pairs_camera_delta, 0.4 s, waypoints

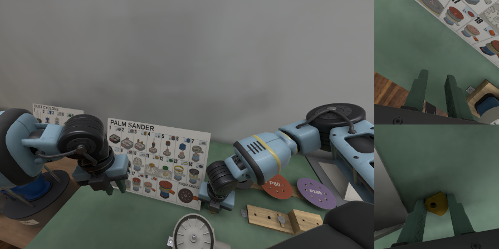R 97 316 502, 0 80 61, 95 20 -26, 32. L -209 191 391, 0 81 59, 98 -10 14, 26. Base. Head -16 36. Camera 565, 0 -80 -59

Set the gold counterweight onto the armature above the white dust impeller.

R: position x=+0 y=-24 z=-19 rotation rx=-0.5 ry=-0.3 rz=-0.3 grip=-13 | L: position x=+0 y=+0 z=+0 rotation rx=-0.1 ry=+0.1 rz=+0.0 | base forward=+0 left=+0 turn_left=+0.0
